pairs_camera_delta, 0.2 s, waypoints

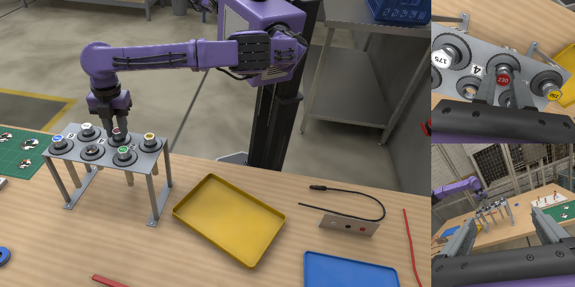R -360 -612 1147, -18 71 -68, -97 -2 24, 94. L -268 -33 813, -3 73 68, 100 5 -1, 26. Camera 780, 3 -73 -68

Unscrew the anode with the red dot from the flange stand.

R: position x=-1 y=+0 z=+0 | L: position x=-2 y=+0 z=+0 rotation rx=+0.9 ry=-25.3 rz=-23.4 grip=-26
